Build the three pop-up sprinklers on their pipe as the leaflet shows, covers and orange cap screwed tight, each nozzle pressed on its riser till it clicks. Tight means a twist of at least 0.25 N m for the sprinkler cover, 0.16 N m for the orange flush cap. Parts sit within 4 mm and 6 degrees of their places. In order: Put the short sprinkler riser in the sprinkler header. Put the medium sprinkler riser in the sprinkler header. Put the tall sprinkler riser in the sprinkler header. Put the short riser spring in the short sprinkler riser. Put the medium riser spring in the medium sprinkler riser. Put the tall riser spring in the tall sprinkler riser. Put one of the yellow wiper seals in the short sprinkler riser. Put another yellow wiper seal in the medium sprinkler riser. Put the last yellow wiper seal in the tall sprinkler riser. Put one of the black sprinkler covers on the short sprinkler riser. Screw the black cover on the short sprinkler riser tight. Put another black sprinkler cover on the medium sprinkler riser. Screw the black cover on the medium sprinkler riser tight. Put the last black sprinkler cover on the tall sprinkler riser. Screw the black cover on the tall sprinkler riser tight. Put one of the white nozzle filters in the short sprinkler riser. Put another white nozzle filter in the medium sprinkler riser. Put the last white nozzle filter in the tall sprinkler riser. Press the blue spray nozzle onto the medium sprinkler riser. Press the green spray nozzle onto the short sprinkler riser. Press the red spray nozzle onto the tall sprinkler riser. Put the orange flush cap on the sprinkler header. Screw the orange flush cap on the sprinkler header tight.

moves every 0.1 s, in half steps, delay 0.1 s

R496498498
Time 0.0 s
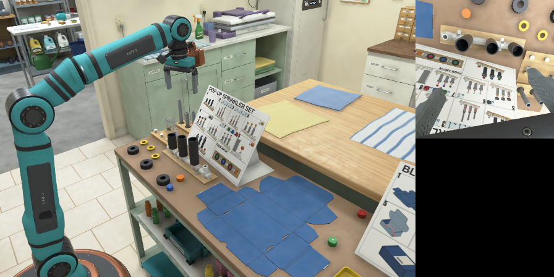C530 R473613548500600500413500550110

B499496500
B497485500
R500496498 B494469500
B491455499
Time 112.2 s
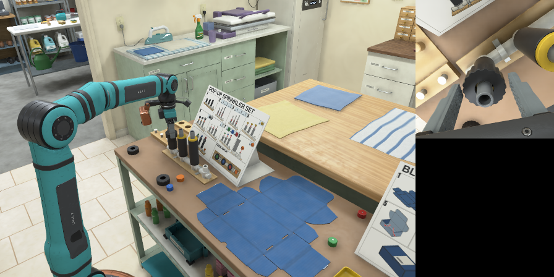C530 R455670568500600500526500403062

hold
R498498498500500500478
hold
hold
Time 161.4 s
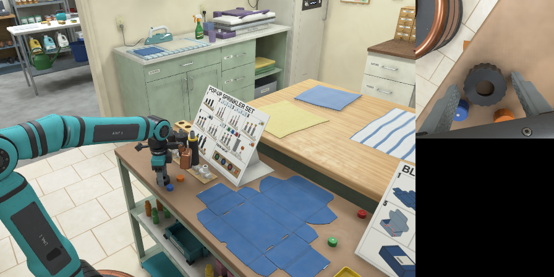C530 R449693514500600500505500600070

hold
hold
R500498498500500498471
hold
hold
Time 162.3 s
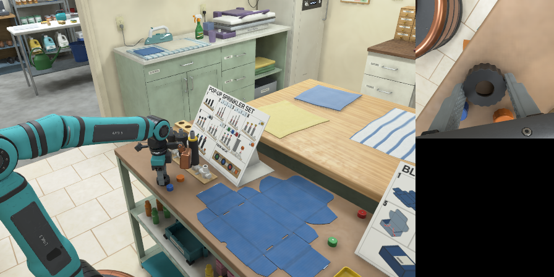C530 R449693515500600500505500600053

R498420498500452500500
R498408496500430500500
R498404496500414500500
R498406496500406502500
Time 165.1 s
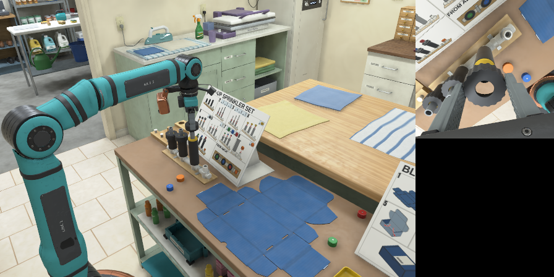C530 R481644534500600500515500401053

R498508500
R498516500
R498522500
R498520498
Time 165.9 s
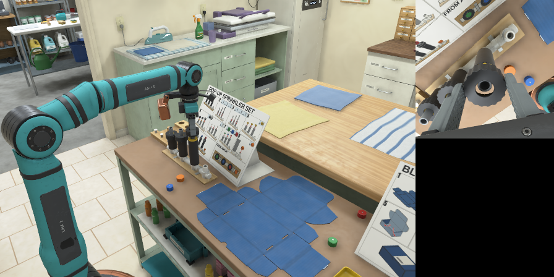C530 R481651534500600500515500401053

R498534498
R498524498
R498512500
hold
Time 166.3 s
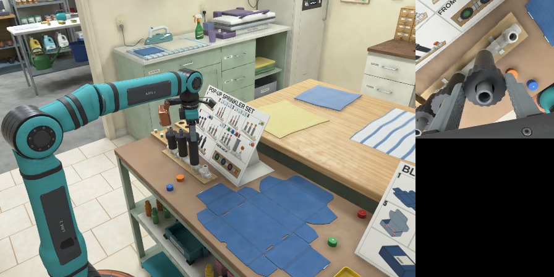C530 R481657534500600500515500401053

hold
R498502498500544500500
R498502498500590500500
R498502498500624500500
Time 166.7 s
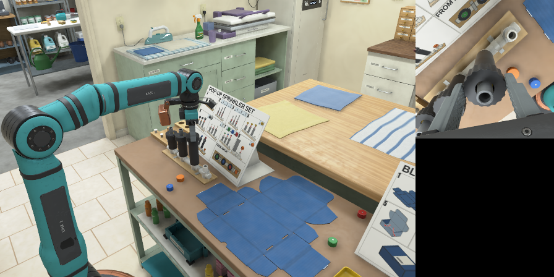C530 R481657534500600500502500400053

R498502498500630500500
R498502498500630500500
R498502498500630500500
R498502498500630500500
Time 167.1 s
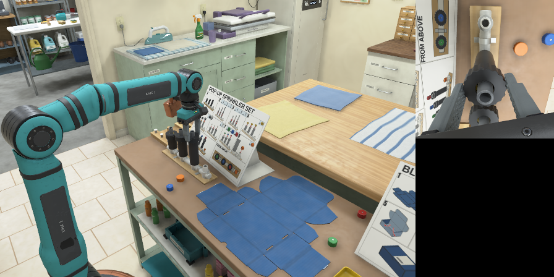C530 R481657534500600500430500428053

R498502498500632500500
R498502498500632500500
R498502498500632500500
R498502500500630500500
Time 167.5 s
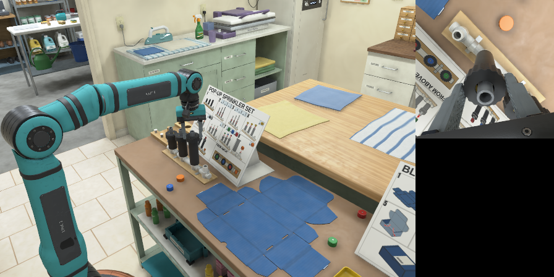C530 R481657534500600500400500491053

R498502500500630500500
R500502500500630500500
R500502498500632500500
R500502498500632500500
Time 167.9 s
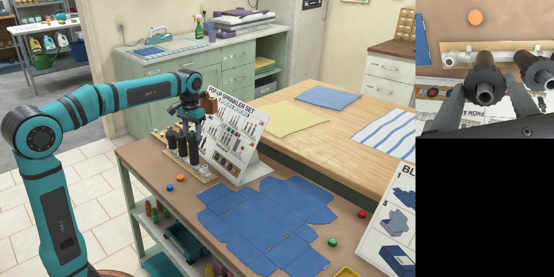C530 R481657534500600500431500572053

R500502498500632500500
R500502498500630500500
R500502498500630500500
R500502498500632500500
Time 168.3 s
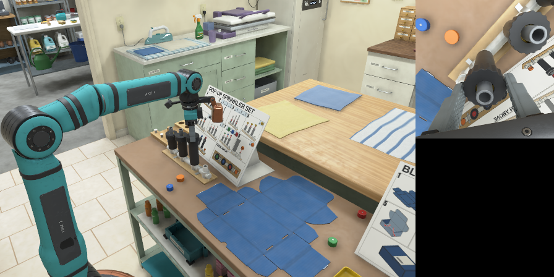C530 R481657534500600500504500600053

R500502498500632500500
R500502498500632500500
R500502498500630500500
R500502498500630500500
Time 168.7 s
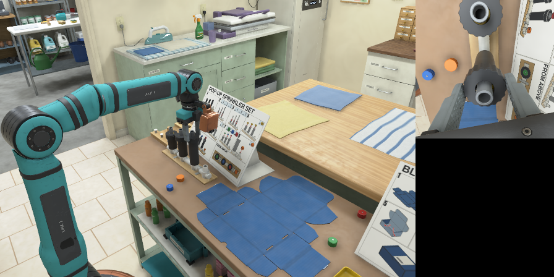C530 R481657534500600500575500566053

R500502498500624500500
R500502498500588500500
hold
hold
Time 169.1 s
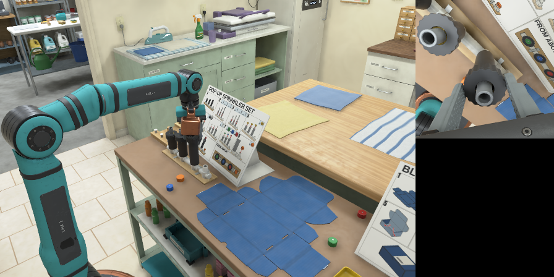C530 R481657534500600500600500506053

hold
hold
R498498498
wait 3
R498498498500500500510
R500498498500500500509
hold
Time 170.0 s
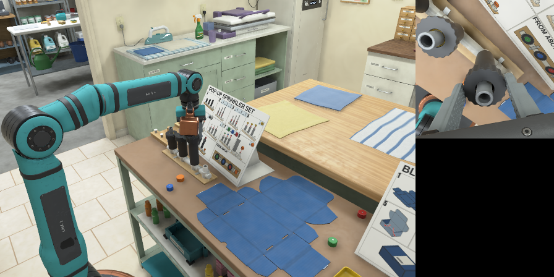C530 R481657534500600500600500504054

hold
R498498500500484500500
R498500498500446498500
R498502498500406498500
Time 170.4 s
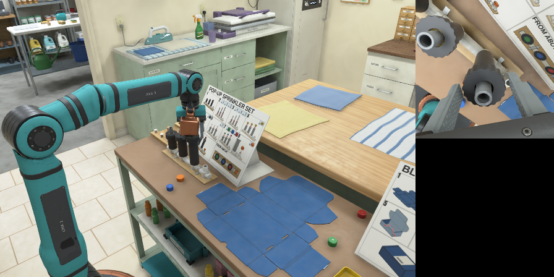C530 R481657534500600500600500506062

R498500498500382500500
R498498498500376500500
R498496500500374500500
R498496498502374500500
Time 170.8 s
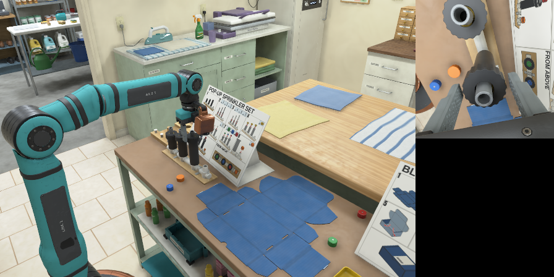C530 R481658534500600500577500564062

R498496498500374500500
R498498498500376500500
R498498498500376500500
R498498498502376500500
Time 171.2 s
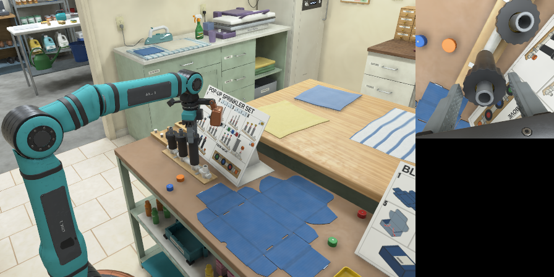C530 R481658534500600500509501600062

R498496498502374500500
R498496498502374500500
R498496500500374500500
R500498500500376500500
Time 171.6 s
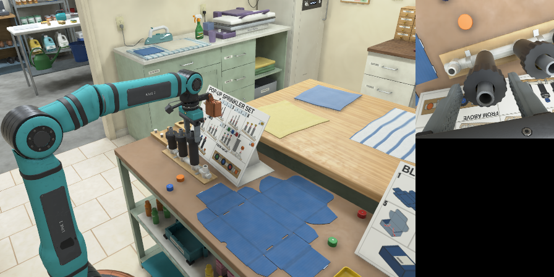C530 R481657534500600500437500577062

R498498500500376500500
R498498498500376500500
R498496498500376500500
R498496498500374500500
